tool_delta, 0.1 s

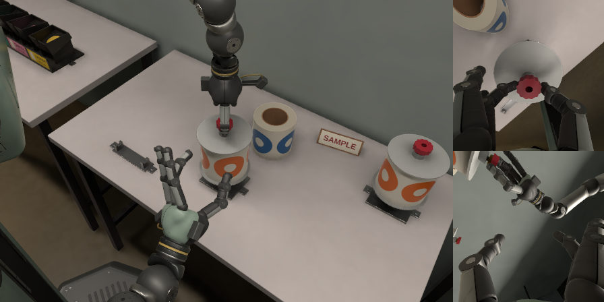R -37 573 461, 37 -42 83, -73 -68 -2, 84, tips 0 -51 145, 23 99 133, 0 50 147, -23 102 129. L -3 645 671, 0 100 -2, 0 -2 -100, 34, tips 0 27 145, 23 -78 145, 0 -24 146, -23 -79 144. Base. Camera 1682, 0 75 66, 100 0 0

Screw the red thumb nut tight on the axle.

R500500500500500500501t500500500i500503497m500500500r500500500 L501501500500500550485t500487496i500500500m500518495r500500500 B500500500
